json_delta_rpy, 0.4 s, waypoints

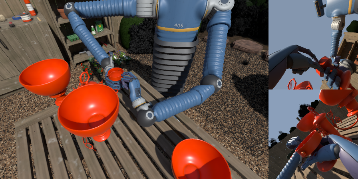R 568 -305 155, 42 91 0, 91 -42 1, 28, tips 15 4 145, 23 51 142, 6 43 138, -10 57 139. L 601 -301 201, -58 -81 -11, 36 -13 -92, 9, tips 23 -22 145, 23 -61 142, 5 -31 68, -8 -29 61. Camera 1111 -133 651, -70 -14 -70, -17 99 -3

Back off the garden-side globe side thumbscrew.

{"right": {"position": {"x": 0.1, "y": 0.2, "z": -0.1}, "rotation": {"roll": 0.1, "pitch": 0.3, "yaw": 0.2}, "grip": 0.11, "thumb": {"thumb_x": 0.8, "thumb_y": 10.7, "thumb_z": 0.8}, "index": {"index_x": -2.1, "index_y": -10.9, "index_z": -3.8}, "middle": {"middle_x": 0.0, "middle_y": -0.2, "middle_z": -0.1}, "ring": {"ring_x": -0.5, "ring_y": -2.7, "ring_z": -0.7}}, "left": {"position": {"x": -4.8, "y": 1.8, "z": 3.9}, "rotation": {"roll": -33.6, "pitch": -35.5, "yaw": 10.7}, "thumb": {"thumb_x": -0.2, "thumb_y": 0.2, "thumb_z": -0.1}, "index": {"index_x": -0.2, "index_y": 0.0, "index_z": -0.5}, "middle": {"middle_x": 0.0, "middle_y": 0.3, "middle_z": 0.5}}}
